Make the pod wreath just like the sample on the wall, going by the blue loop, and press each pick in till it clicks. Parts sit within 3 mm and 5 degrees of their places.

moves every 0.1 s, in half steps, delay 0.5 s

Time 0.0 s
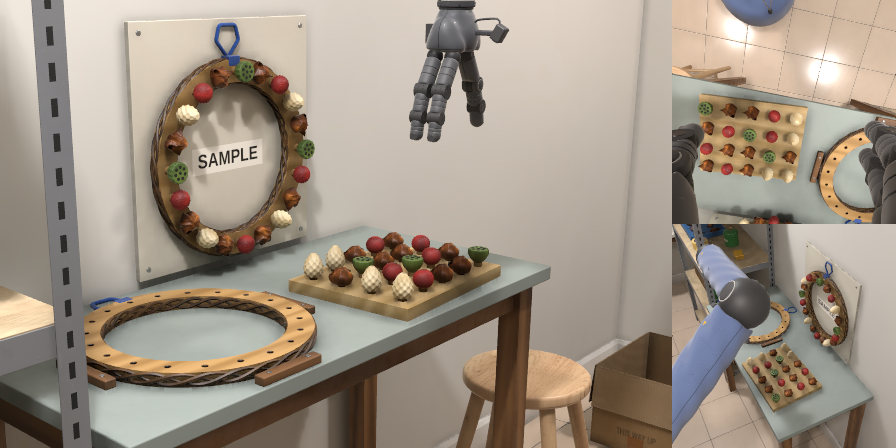C513 R545548635500600499444500417153t500408677i515590678m485590678e633440701

R501498496
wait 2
R500500498e491498503
Re489494504
Re489492506
Re487494506
Re487490506
Re485488508
R503500496e483486507
Re483484507
Re483486507
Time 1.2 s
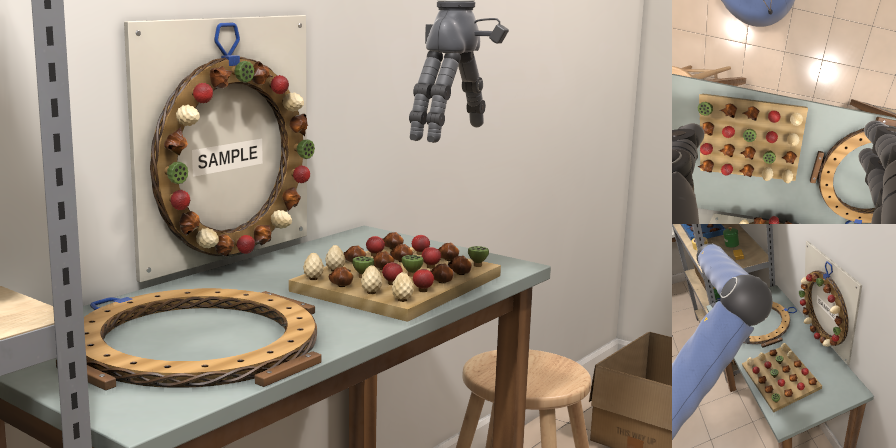C513 R545548635500600499444500417153t500408677i515590678m485590678e632439702

Re483486507
Re483486507
R500498498e483486507
Re483486505
Re485486506
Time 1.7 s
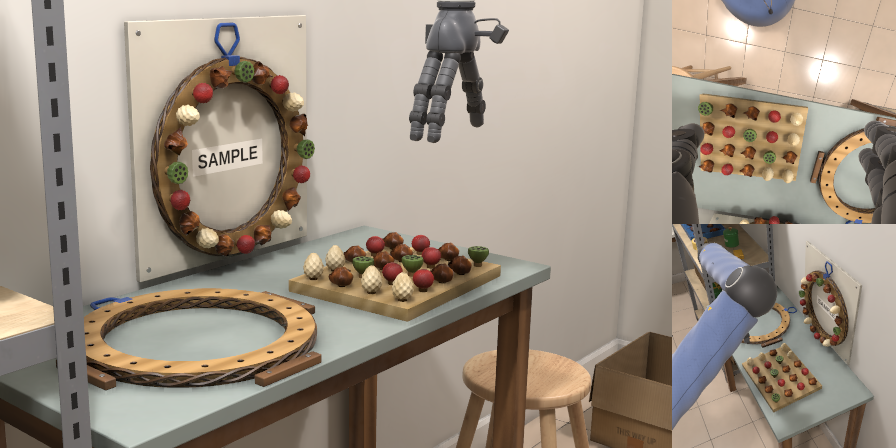C513 R545548635500600500444500417153t500408677i515590678m485590678e628434703

Re485486506
Re483486505
R501496496e485486504
Re488490502
Re489494502
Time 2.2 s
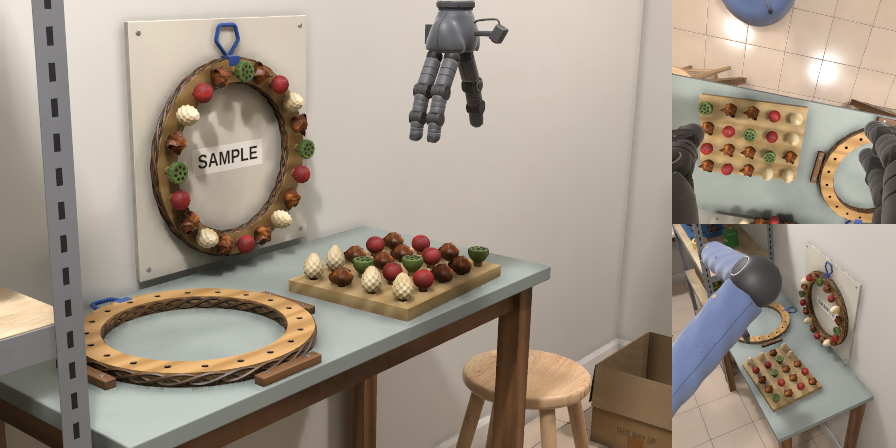C513 R545548635500600500444500417153t500408677i515590678m485590678e625430705

Re491496503
R500496498
Re496500501
hold
hold
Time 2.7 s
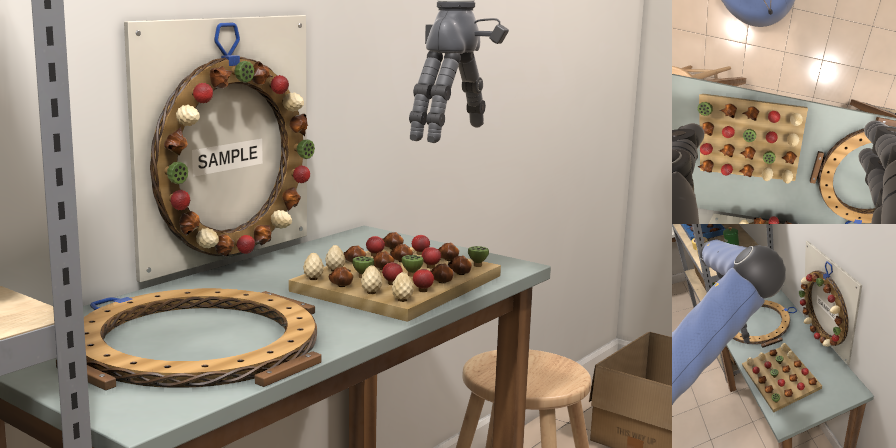C513 R545548635500600499444500417153t500408677i515590678m485590678e621425706

hold
hold
hold
B501502500
B503508499
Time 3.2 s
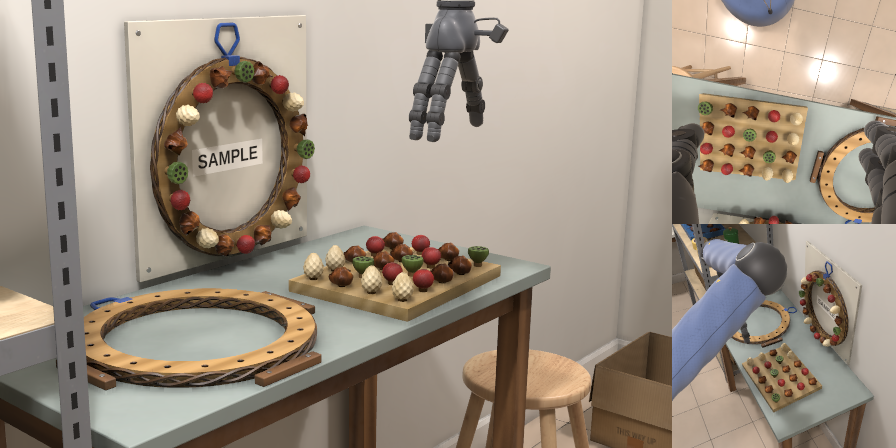C513 R545548635500600499444500417153t500408677i515590678m485590678e620424706

B506515497
B508523496
B511530496
B514536495
B516542493
B518548492
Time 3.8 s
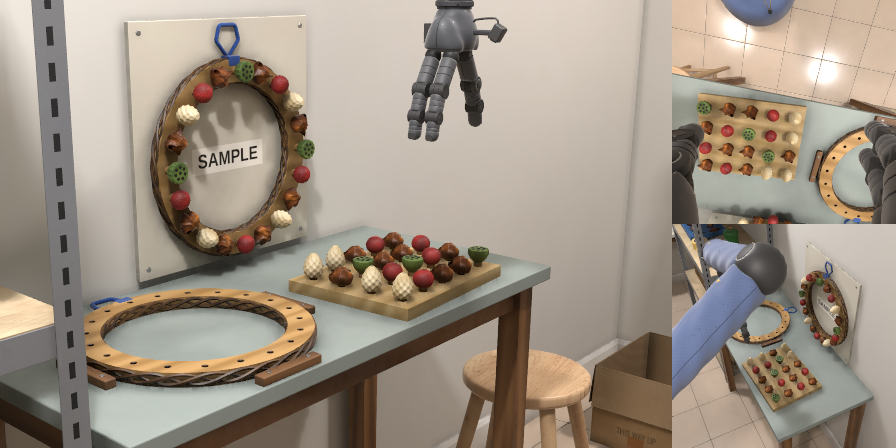C513 R544548634500600499444499417153t500408677i515590678m485590678e619424706

B520554492
B522558492
B523561491
B525565490
B526567490
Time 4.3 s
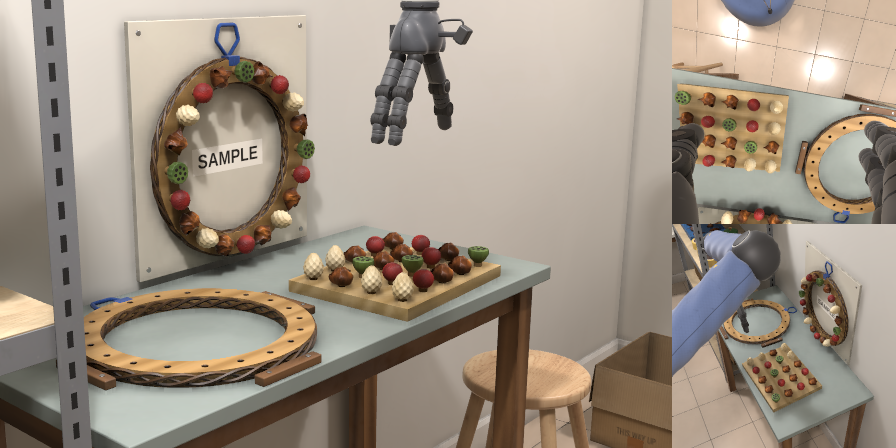C513 R528548626500600499442500418153t500408677i515590678m485590678e607424697

B526568490
B526570489
B527570489
B526568490
B525566490
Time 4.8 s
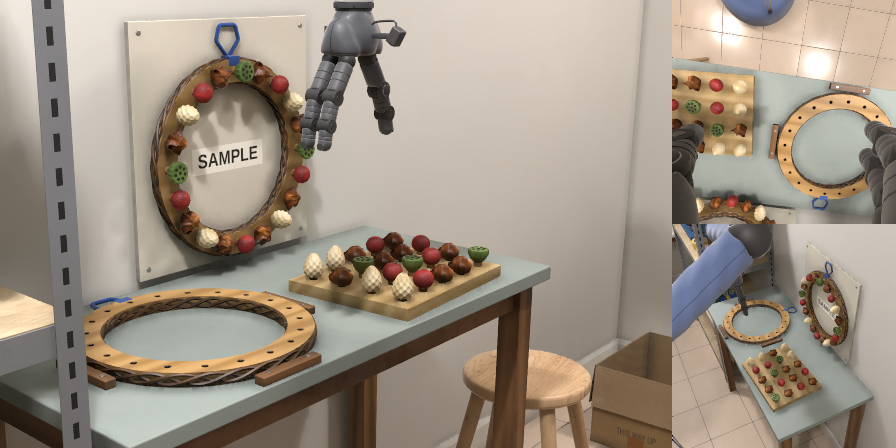C513 R501548613500600499440500420153t500408677i515590678m485590678e583424681

B524564490
B524561491
B522556492
B520552492
B517547493
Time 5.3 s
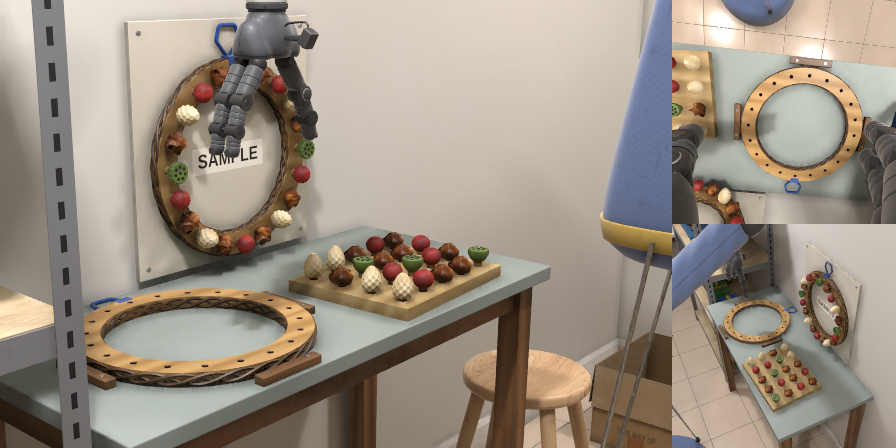C513 R470548599500600499437500423153t500408677i515590678m485590678e555424665

B515541494
B513535495
B511528495
B508520496
B505513498
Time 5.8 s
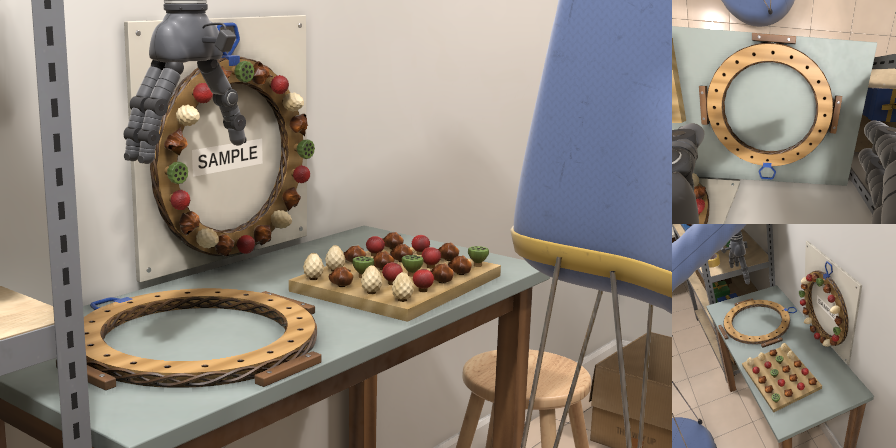C513 R444548588500600499434500425153t500408677i515590678m485590678e531424651

hold
hold
hold
R522506516500498500500t500507500i500493500m500493500
R542514531500494500500t500512500i500488500m500488500
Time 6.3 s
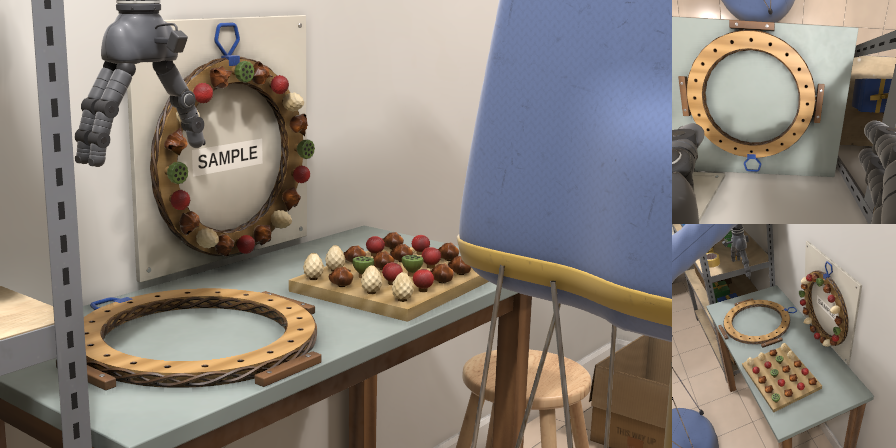C513 R431548583500600500433500426153t500408677i515590678m485590678e517424644

R563522549500490500500t500511500i500489500m500489500
R580526557500486500500t500509499i500490499m500490499e558504568
R594530568500482500500t500507499i500489499m500489499e571500574
R603532575500480500500t500506500i500489500m500489500e580504580
R605534578500478500500t500506500i500488500m500488500e584510580
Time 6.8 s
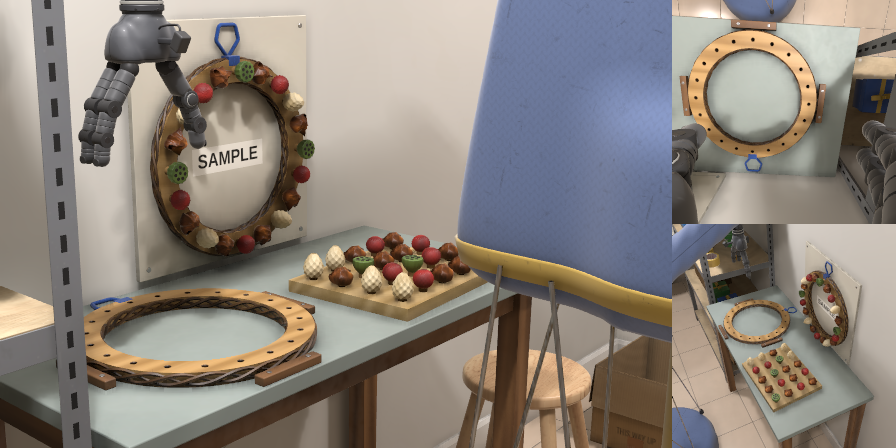C513 R434549585500600500434500425150t500413677i515585679m485585679e517424644

R605536580500476498500t500507500i500488500m500488500e587514577
R605536578500474498500t500508500i500488500m500488500e590514571
R605536578500474498500t500508500i500488500m500488500e594514568
R605534580500472498500t500509500i500488500m500488500e597516564
R605534580500472500500t500509500i500488500m500488500e604518561
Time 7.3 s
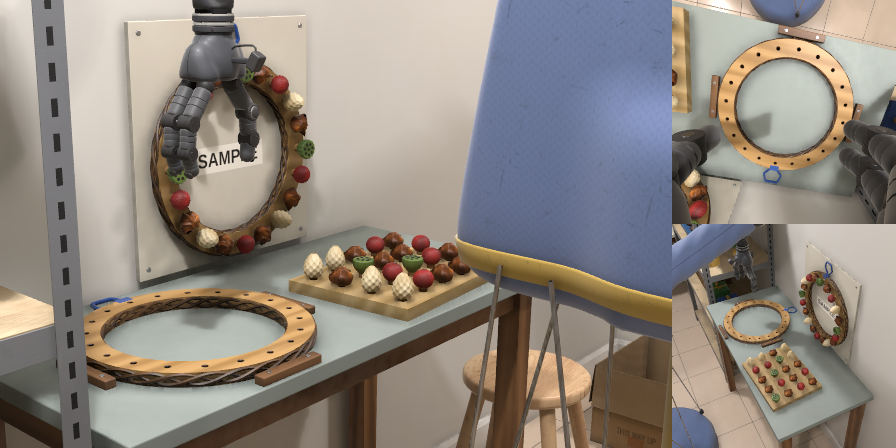C513 R457557603499600499446499416118t500427677i515567678m485567678e534424662

R607536578500472500500t500510500i500488500m500488500e608522558
R607536578500472498500t500509500i500488500m500488500e611526554
R605534578500472498500t500510500i500488500m500488500e614530549
R603534577500472498500t500512500i500495500m500495500e616530545
R605534578500472498500t500512500i500495500m500495500e621532540
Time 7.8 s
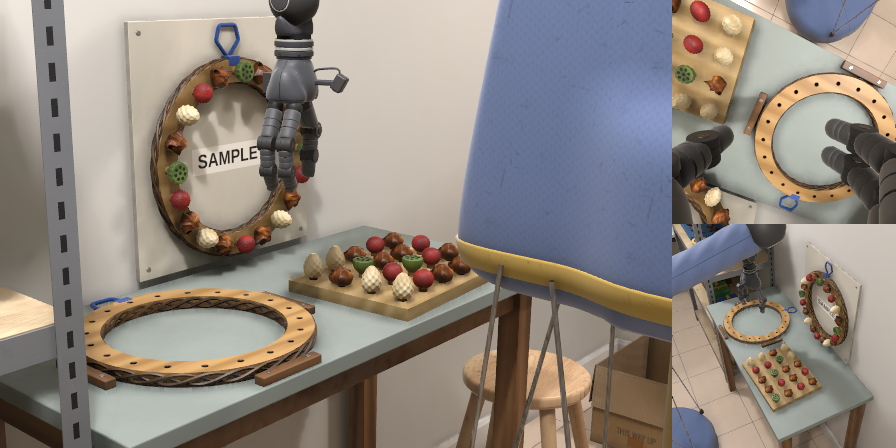C513 R484567624499600498468498405087t500439677i515548678m485548678e559427681

R605534578502472500500t500512500e626536532
R605536580502472500500t500502500e631540527
R605534580502474498500t500508498i500492498m500492498e632542521
R605534578500474498500t500502500i500499500m500499500e632544513
R603536577500476498500t500509498i500495499m500495499e633548507
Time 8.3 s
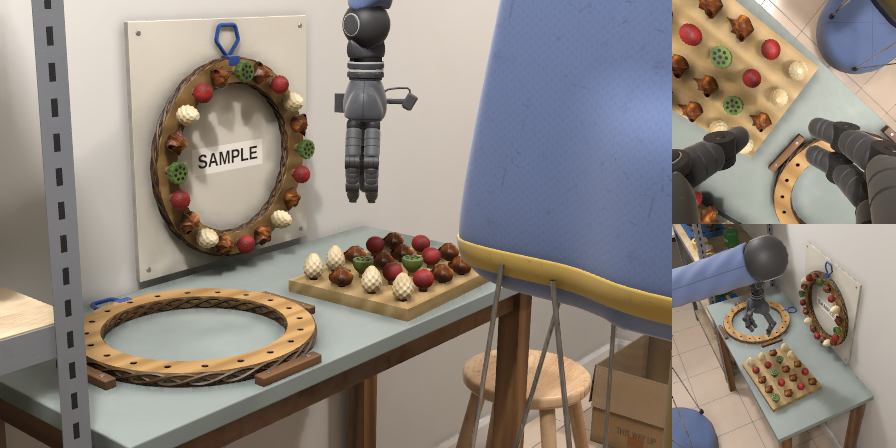C513 R513577646500600497493497400055t500456677i515533678m485533678e589434695

R601538577502478498500t500501501i500503501m500503501e628550500
R599542575502480498500t500501501e624558496
R587544567502482498500t500499501e622580495
R570544554502486500500e608602493
R549544538500490498500i500501500m500501500e571592497
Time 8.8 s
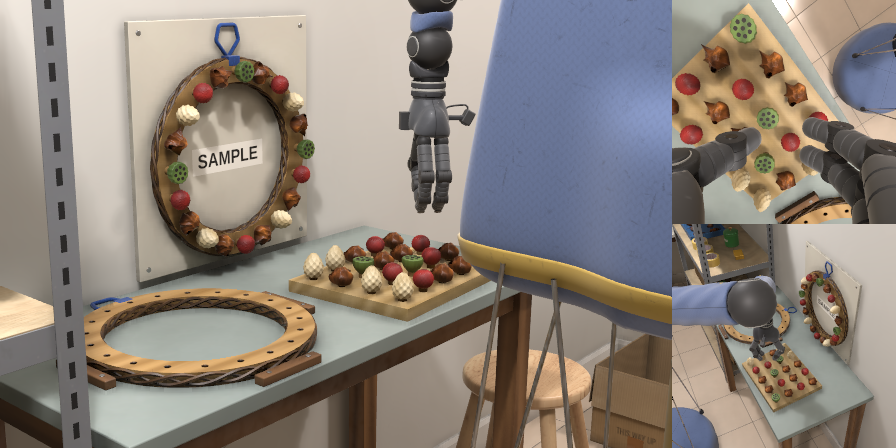C513 R541587667500600497518497402040t500466676i515528677m485528677e625444701

R529540523500494498500e541566498
R511524510502496498500e516536501
R502506500
hold
hold
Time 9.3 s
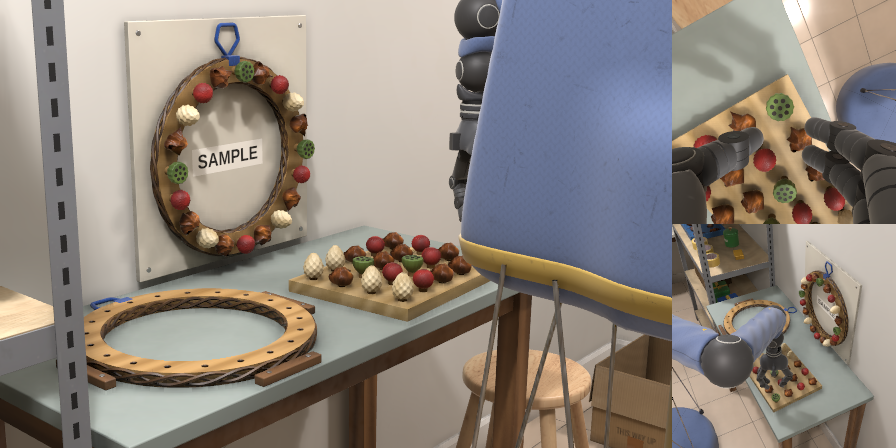C513 R564599685500600496534497406040t500468677i515530678m485530678e657462700

hold
hold
R499496496
R497494495
R499494496
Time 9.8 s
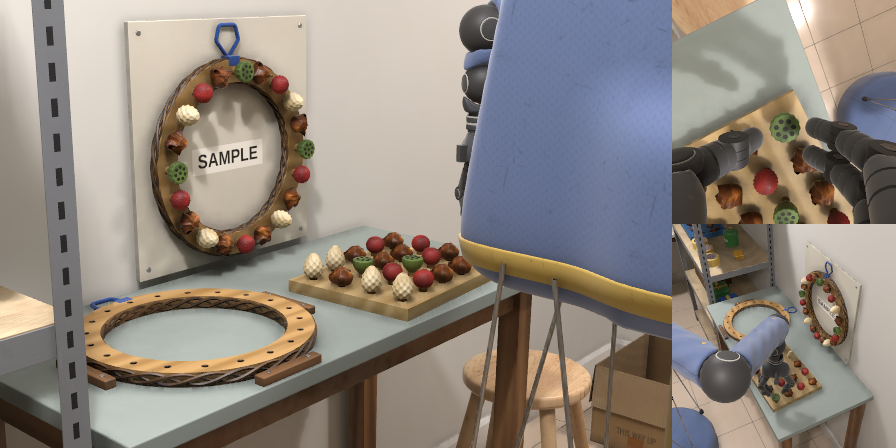C513 R566604687501600497536497407040t500468677i515530678m485530678e662471700

hold
hold
hold
R498514498e502520502
R498532498e501540504
R500540498e501544504
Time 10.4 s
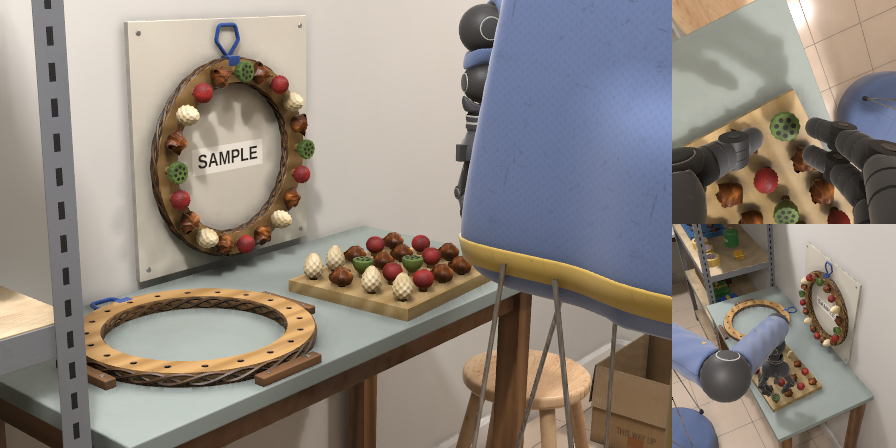C513 R566604687501600497536497407040t500468677i515530678m485530678e662471700

R500534498e504542503
R499526496e506538501
R501518496e508524499
R500508498e504516499
hold
hold
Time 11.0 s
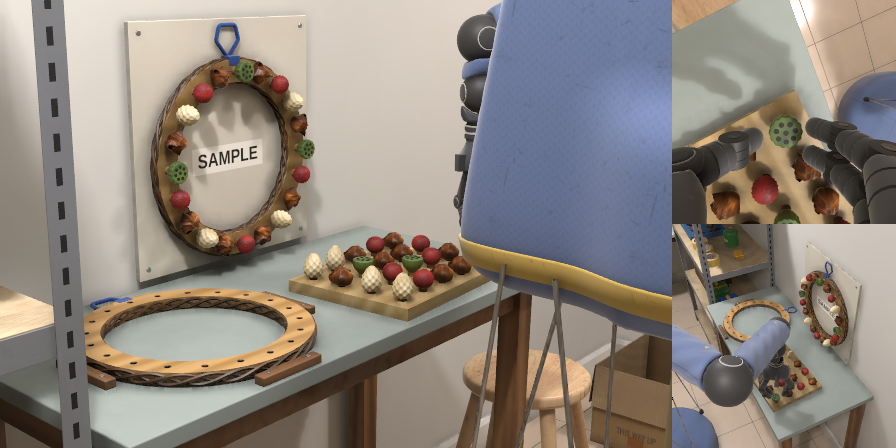C513 R566609687501600497536497407040t500468677i515530678m485530678e661476701

hold
Rt500504500i500496500m500496500
Rt500505500i500495500m500495500
Rt500505500i500495500m500495500e509514497
Rt500505500i500495500m500495500
